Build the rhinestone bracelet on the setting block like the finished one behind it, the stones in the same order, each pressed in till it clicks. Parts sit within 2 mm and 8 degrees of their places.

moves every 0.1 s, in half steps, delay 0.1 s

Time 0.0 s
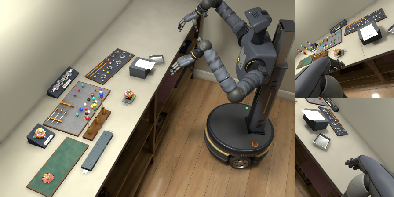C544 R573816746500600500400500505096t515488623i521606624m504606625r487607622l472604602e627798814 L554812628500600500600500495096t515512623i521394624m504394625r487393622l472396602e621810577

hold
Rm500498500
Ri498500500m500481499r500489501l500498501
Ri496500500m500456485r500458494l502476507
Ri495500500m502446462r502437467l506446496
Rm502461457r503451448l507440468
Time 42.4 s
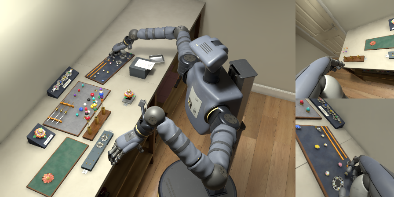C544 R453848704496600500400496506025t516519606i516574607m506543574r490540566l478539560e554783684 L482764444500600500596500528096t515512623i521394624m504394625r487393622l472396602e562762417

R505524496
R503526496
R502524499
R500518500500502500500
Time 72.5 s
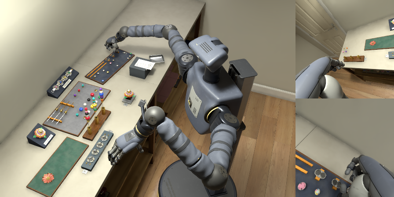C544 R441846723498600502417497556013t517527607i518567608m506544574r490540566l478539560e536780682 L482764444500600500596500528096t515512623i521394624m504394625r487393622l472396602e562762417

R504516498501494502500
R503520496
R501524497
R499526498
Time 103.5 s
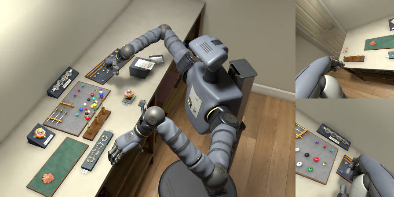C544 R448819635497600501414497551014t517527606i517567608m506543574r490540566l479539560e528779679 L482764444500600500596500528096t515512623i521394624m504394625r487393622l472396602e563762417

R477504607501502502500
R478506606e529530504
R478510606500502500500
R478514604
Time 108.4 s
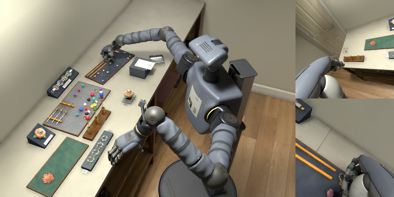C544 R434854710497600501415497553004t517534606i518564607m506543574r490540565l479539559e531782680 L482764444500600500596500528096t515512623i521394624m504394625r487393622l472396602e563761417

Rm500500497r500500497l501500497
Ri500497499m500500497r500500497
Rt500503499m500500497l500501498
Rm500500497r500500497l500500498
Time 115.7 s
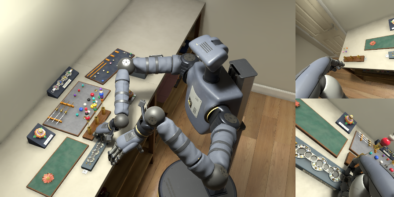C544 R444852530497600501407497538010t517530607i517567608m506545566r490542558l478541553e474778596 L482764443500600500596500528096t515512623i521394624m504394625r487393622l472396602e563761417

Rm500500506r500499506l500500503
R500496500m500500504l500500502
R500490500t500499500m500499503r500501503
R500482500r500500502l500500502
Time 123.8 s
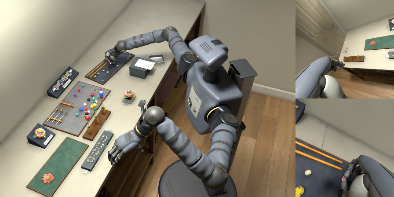C544 R440854700498600503430496572002t518534606i518558608m507544566r491540559l479539554e537783682 L482764444500600500596500528096t515512623i521394624m504394625r487393622l472396602e563762417

R498456479500498500500
R498440459500496500500m500501499r500501499l500501499
R498432441500496500500
R496434424500494500500
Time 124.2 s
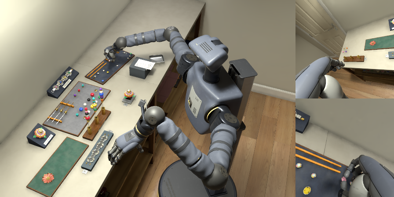C544 R440843694497600502429496570003t518534606i518558608m507544564r490541558l478541552e539783682 L482764444500600500596500528096t515512623i521394624m504394625r487393622l472396602e563761417

R498440414500494500500
R501448406499492498500
R505456402499492498500
R509464400499492498500
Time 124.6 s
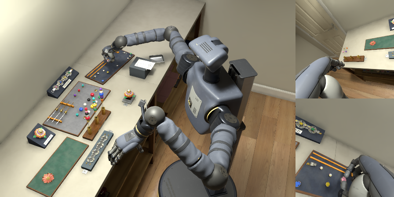C544 R440830674497600502425496567003t518534606i518558608m507544564r490541558l478541552e538783682 L482764444500600500596500528096t515512623i521394624m504394625r487393622l472396602e563761417

R515474399500492500500
R519482397500492500500
R523490397499492498500
R525498396499492498500
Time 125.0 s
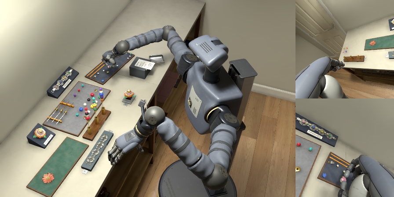C544 R443825652497600503422496562003t518534606i518558608m507544564r490541558l478541552e533781681 L482764444500600500596500528096t515512623i521394624m504394625r487393622l472396602e563761417

R528504397499492498500
R531508398499492498500e458484483
R531510398498492501500e449478478 Le502500499
R531512398498492501500e444476472
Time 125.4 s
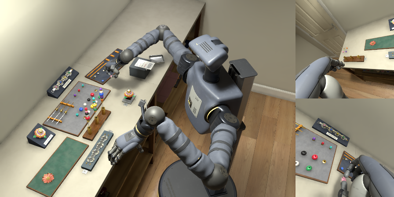C544 R450826629497600502418496557003t518534606i518558608m507544564r490541558l478541552e525778678 L482764444500600500596500528096t515512623i521394624m504394625r487393622l472396602e563761417

R531512398499494498500
R531512398499494498500
R526510398500492500500
R523504397500492500500e419472430
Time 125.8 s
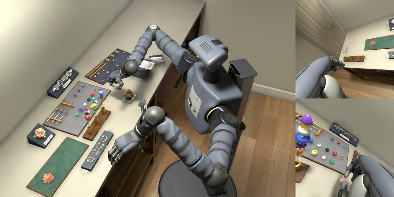C544 R457829607497600502415496553003t518534606i518558608m507544564r490541558l478541552e510773670 L482764444500600500596500528096t515512623i521394624m504394625r487393622l472396602e563762417

R520498395499494498500
R515492395499494498500
R508488394500494500500
R502482394500494500500e438476401
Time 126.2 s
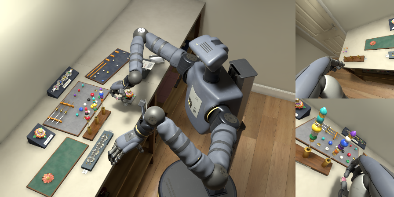C544 R460828584497600502413496549003t518534606i518558608m507544564r490541558l478541552e493768653 L482764443500600500596500528096t515512623i521394624m504394625r487393622l472396602e563761417

R496480395499494498500e450474402
R492478397500494500500e459478402
R485480396498494501500e467486405
R477484398498494501500e474490406
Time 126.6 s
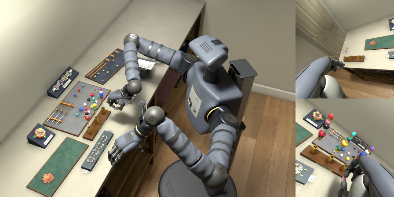C544 R459824561497600502411496545003t518534606i518558608m507544564r490541558l478541552e481763630 L482764443500600500596500528096t515512623i521394624m504394625r487393622l472396602e563762417

R471490399500494500500
R465498401500496500500
R462508403498496501500
R456518406498494501500
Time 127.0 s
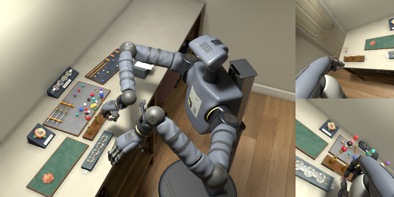C544 R453822539497600502409497542003t518534606i518558608m507544564r490541558l478541552e476762609 L482764443500600500596500528096t515512623i521394624m504394625r487393622l472396602e563762417

R453528409e499518416
R452536415498496501500e504522411
R449544418
R448552421499496503500
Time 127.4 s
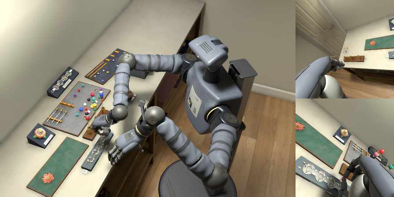C544 R443829519498600502408497539003t518534606i518558608m507544564r490541558l478541552e476766590 L482764443500600500596500528096t515512623i521394624m504394625r487393622l472396602e563761417

R452556430
R458556441
R467552456498498501500e517562449 Le502500499
R480542477e511558472
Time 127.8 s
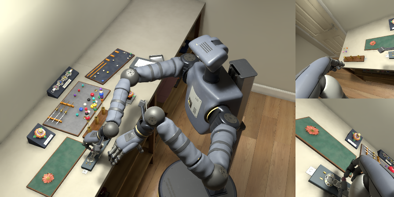C544 R433840503497600502407497538003t518534606i518558608m507544564r490541558l478541552e480776572 L482764443500600500596500528096t515512623i521394624m504394625r487393622l472396602e563762417

R488530495e505538493
R494514501e502520499
Re499508498
hold
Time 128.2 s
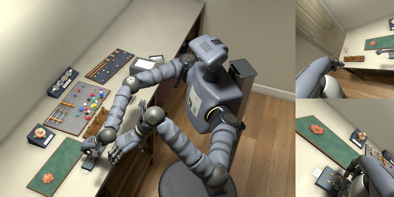C544 R431846501497600501407497537003t518534606i518558608m507544564r490541558l478541552e482785568 L482764444500600500596500528096t515512623i521394624m504394625r487393622l472396602e563761417

hold
R499508503501500502500
R499518503
R501524502e503524501
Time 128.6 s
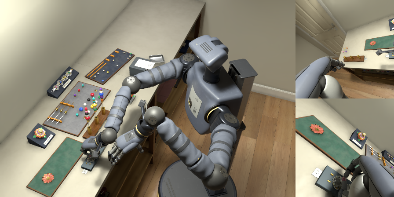C544 R431847501496600501407496537003t518534606i518558608m507544564r490541558l478541552e482786568 L482764443500600500596500528096t515512623i521394624m504394625r487393622l472396602e563762417

R500522500e504526503
R500516500e504522503
R500510500e503516501
Re501510497
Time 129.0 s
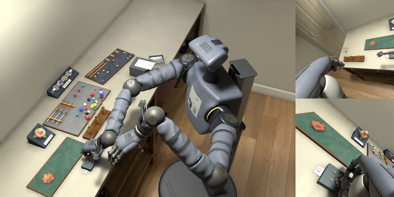C544 R431851501496600501407496537003t518534606i518558608m507544564r490541558l478541552e482791568 L482764443500600500596500528096t515512623i521394624m504394625r487393622l472396602e563761417

hold
hold
hold
Rt499502499i500498499
Rt499500500i500499500
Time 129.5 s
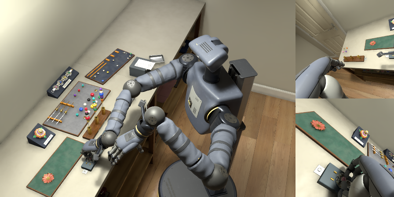C544 R431851501496600502407496537003t518534606i518558608m507544564r490541558l478541552e482792567 L482764443500600500596500528096t515512623i521394624m504394625r487393622l472396602e563761417

Rt500498500i500502500
Rt501496502i500503500
Rt501498500i500504500m500500502r500500501l500500501
Rm500499505r500500502
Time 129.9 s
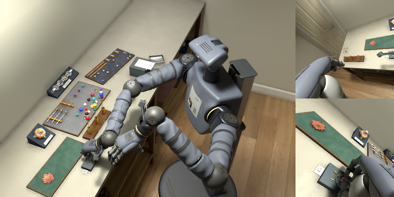C544 R431851501496600501407496537007t518531607i518561608m507545564r490541558l478541552e482792567 L482764443500600500596500528096t515512623i521394624m504394625r487393622l472396602e563761417

R500496500t500500499m500499507r500499506l501497503
R501490502m500500506l501498504
R501488502m500500505r500500504
Rr500500502l500500502
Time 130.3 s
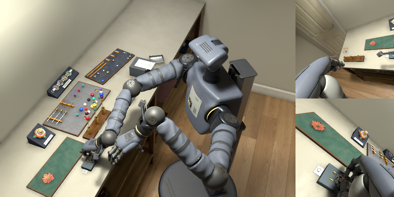C544 R431850502496600501407496537007t518531606i518563608m507544572r490540563l479539556e482791568 L482764443500600500596500528096t515512623i521394624m504394625r487393622l472396602e563761417

Rr500500502l500500502
hold
Rl500500502
Rt499505500i500495500r500500501
hold
Rt500504500i500495500
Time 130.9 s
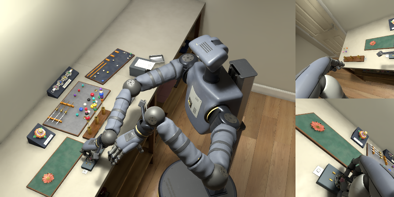C544 R431850502496600501407496537006t518532606i518561608m507543574r490540566l478539559e482791568 L482764443500600500596500528096t515512623i521394624m504394625r487393622l472396602e563761417

Ri500495500
Rt501501500i501495500
Rt500502500i501495499
Rt500503500
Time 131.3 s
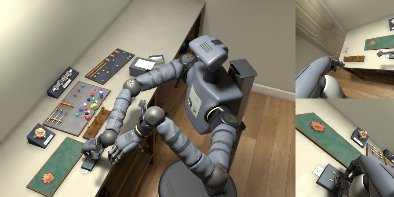C544 R431850502496600501407496537000t518536606i519555608m507543574r490540566l478539559e482791568 L482764443500600500596500528096t515512623i521394624m504394625r487393622l472396602e563761417

Rt500503500i500498500
Rt500504500
R501504502t500504500i500499500
R501508502t500500499
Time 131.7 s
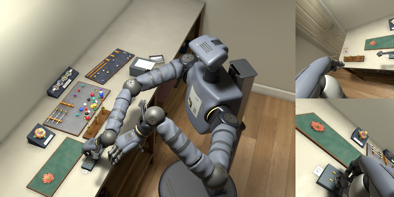C544 R431850502496600501407496537000t518539607i519552608m507543574r490540566l478539559e482791568 L482764443500600500596500528096t515512623i521394624m504394625r487393622l472396602e563761417

R501512502t500502498i501496498m500500499r500500498l501500499
R500514500t500504497i501494497m500500498r500500497l501501498
R500518500t501511494i502490494m500500497r500500497l501500497
Rt503516491i503486491m500500497r500500497
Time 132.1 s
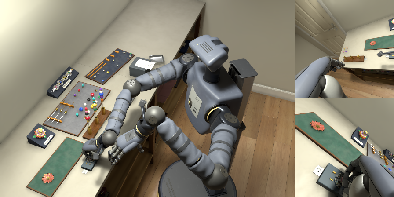C544 R431851502496600501407496537000t517540605i520550607m507543573r490540565l479539558e482792568 L482764444500600500596500528096t515512623i521394624m504394625r487393622l472396602e563761417

R501518502m500500497r500500497l500500498
R501518502m500500497r500500497l500500498
Rm500500497r500500497l501501498
Rm500500497r500500497l501501498
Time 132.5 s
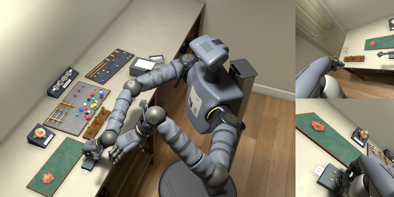C544 R431851501495600501407495537000t517540605i519550606m507544569r490540561l479539555e482792568 L482764444500600500596500528096t515512623i521394624m504394625r487393622l472396602e563761417

R501508502t502513493i502488493m500500499r500500499l500500499
R501496502t501504498i500498498m499500502r500500502l500499502
R502482504t500494501i498510500m499500504r500500506l500499504
R504466509t500490501i498514501m500500506
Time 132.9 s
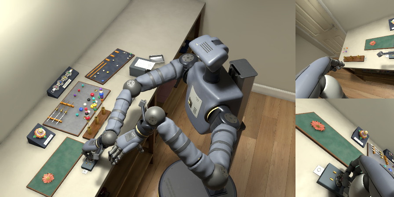C544 R431851502496600501407496537000t517540606i519550607m507544567r491540560l479539554e482792568 L482764443500600500596500528096t515512623i521394624m504394625r487393622l472396602e563762417

R511454523500498500500m500500505r499500504
R520444541500494500500m500500502l500500502e474466557
R527438560500492500500t500498500m500500502e471460583
R531438574499490498500t500499500r500500501
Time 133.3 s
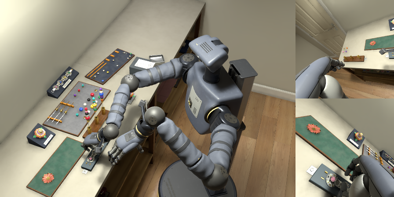C544 R434841506496600501406496535008t517531606i518564608m506543573r490540565l479539558e478787576 L482764443500600500596500528096t515512623i521394624m504394625r487393622l472396602e563761417

R535442581501488497500l500500501
R539444585502488499500
R540448587502488499500
R539448588499488498500e503468603
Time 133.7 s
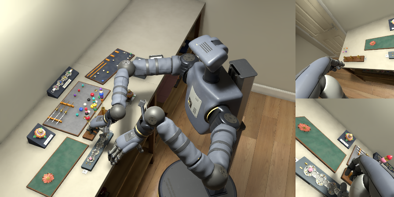C544 R441829523496600501404496527009t517530606i518564608m506543574r490540566l478539559e474780597 L482764444500600500596500528096t515512623i521394624m504394625r487393622l472396602e562762417

R537450589501488497500
R537450589502488499500
R535452590502488499500
R534454592501488497500
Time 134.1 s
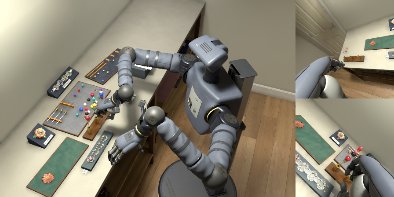C544 R449817543496600500402496518009t517530606i518564608m506543574r490540566l478539559e476774619 L482764444500600500596500528096t515512623i521394624m504394625r487393622l472396602e562762417

R532456593499490498500
R529460595500490500500e548486599
R523464598502490499500e558488601
R518472600502492499500e567500601
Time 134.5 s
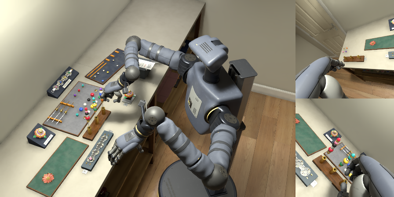C544 R456808563496600500401496510009t517530606i518564608m506543574r490540566l478539559e485771641 L482764444500600500596500528096t515512623i521394624m504394625r487393622l472396602e563762417

R508482603502492499500e577510598
R498494606499494498500e588514593
R486508605499494498500
R478520602500494500500
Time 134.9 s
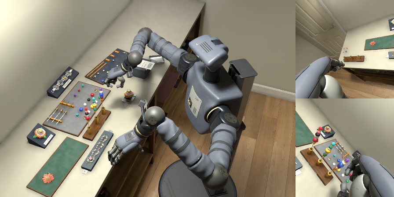C544 R458804586496600500400496504009t517530606i518564608m506543574r490540566l478539559e502773663 L482764443500600500596500528096t515512623i521394624m504394625r487393622l472396602e563761417

R470532597502494499500
R465538593
R463544589500496500500
R460548586
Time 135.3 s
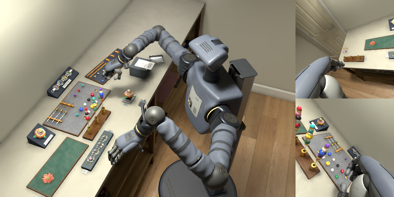C544 R452810607497600500400497500009t517530606i518564608m506543574r490540566l478539559e520778675 L482764444500600500596500528096t515512623i521394624m504394625r487393622l472396602e563761417

R461552584501498502500
R461554584501498502500
R463554583
R464556582500498500500
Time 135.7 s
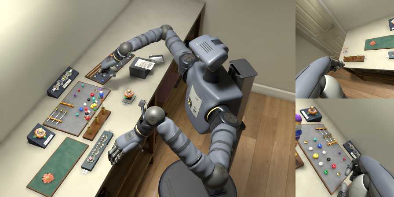C544 R443821626497600500400497498009t517530606i518564608m506543574r490540566l478539559e530779680 L482764444500600500596500528096t515512623i521394624m504394625r487393622l472396602e563761417

R466560581
R466562581
R469562573
R473562562499498503500
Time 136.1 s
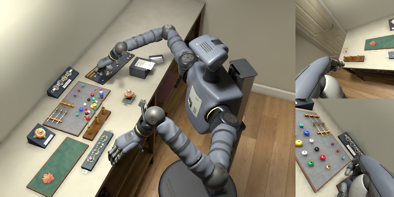C544 R435834644497600500400497497009t517530606i518564608m506543574r490540566l478539559e533779681 L482764444500600500596500528096t515512623i521394624m504394625r487393622l472396602e563761417

R480554545
R491542527
R496526511
R499510503
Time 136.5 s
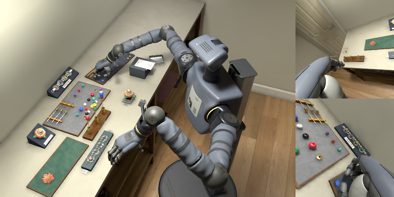C544 R431846655496600499400496496009t517530606i518564608m506543574r490540566l478539559e531780680 L482764444500600500596500528096t515512623i521394624m504394625r487393622l472396602e563761417

hold
hold
R501512497502502499500
R501524497
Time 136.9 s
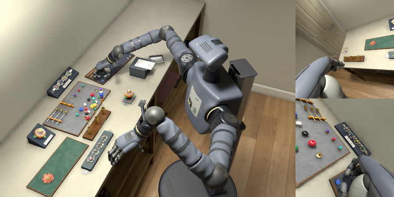C544 R431848655496600499400496496009t517530606i518564608m506543574r490540566l478539559e531780680 L482764443500600500596500528096t515512623i521394624m504394625r487393622l472396602e563761417

R499528498
R499524498
R499518498
R500512500
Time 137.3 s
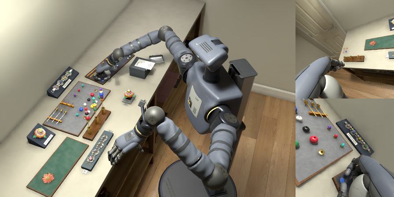C544 R431853654496600500400496496009t517530606i518564608m506543574r490540566l478539559e529781680 L482764444500600500596500528096t515512623i521394624m504394625r487393622l472396602e563761417

R500506500
hold
R500500500
hold
Rt500504500i500496500
Rt500505500i500495500
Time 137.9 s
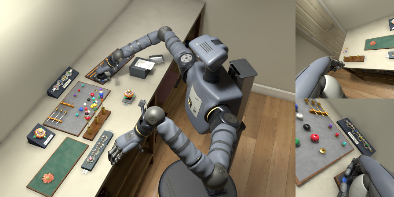C544 R431855654496600500400496496009t517530606i518564608m506543574r490540566l478539559e529781679 L482764444500600500596500528096t515512623i521394624m504394625r487393622l472396602e563761417

Ri500495500
Ri501495500
Rt500498499i500499499
Rt501500498i501497498m500500498r500500498l501501499
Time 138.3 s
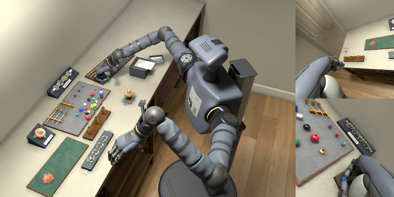C544 R431855654496600500400496496002t517534607i518560608m506543574r490540566l478539559e529781679 L482764444500600500596500528096t515512623i521394624m504394625r487393622l472396602e563761417

Rt501502498m500500497r500500497l501500497
Ri500496499m500500497r500500497l501500497
Rt500503499i500496499m500500497r500500497
Rm500500497r500500497l500500498
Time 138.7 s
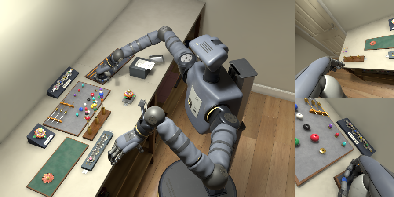C544 R431855654496600500400496496002t518533606i518559607m507543572r490540564l479539557e529781679 L482764444500600500596500528096t515512623i521394624m504394625r487393622l472396602e563761417

Rm500500497r500500497l500500498
Rm500500497r500500497l500501498
R500496500
R502490499m500500497r500501498l500501498
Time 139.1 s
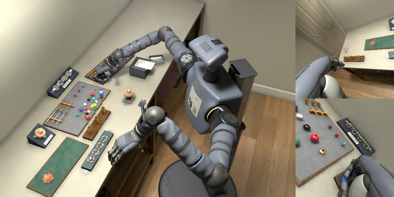C544 R431855654496600500400496496002t518533606i518559608m507543568r490540560l479539554e529781679 L482764444500600500596500528096t515512623i521394624m504394625r487393622l472396602e563761417

R502476495
R504464489
R507448470m500501499r500501499l500501499
R516438450
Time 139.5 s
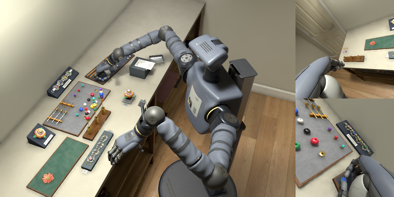C544 R431850653496600500400496496002t518533606i518558608m507543565r490541558l478540553e530781680 L482764444500600500596500528096t515512623i521394624m504394625r487393622l472396602e563761417

R523434433
R527436422
R529438417499502498500
R532440415
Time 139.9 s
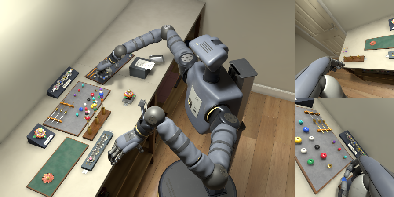C544 R436836640496600500400496497003t518533606i518558608m507544564r490541558l478541552e532780680 L482764444500600500596500528096t515512623i521394624m504394625r487393622l472396602e563761417

R536440418500502500500
R537440420500502500500
R539440421499504498500
R542440422499504498500e459492484 Le500502500
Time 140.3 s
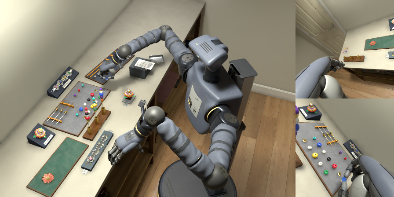C544 R443823622496600500400496498003t518533606i518558608m507544564r490541558l478541552e528779679 L482764444500600500596500528096t515512623i521394624m504394625r487393622l472396602e563761417

R541442420500504500500e454488478
R540444418500504500500e443482470
R538452415501506497500
R534458410501506497500
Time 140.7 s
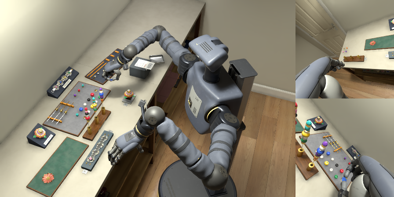C544 R452810604496600500400496502003t518533606i518558608m507544564r490541558l478541552e517777674 L482764444500600500596500528096t515512623i521394624m504394625r487393622l472396602e562762417

R525476401499506498500
R514494395500508500500
R500514395500508500500e413482409
R490528398500508500500
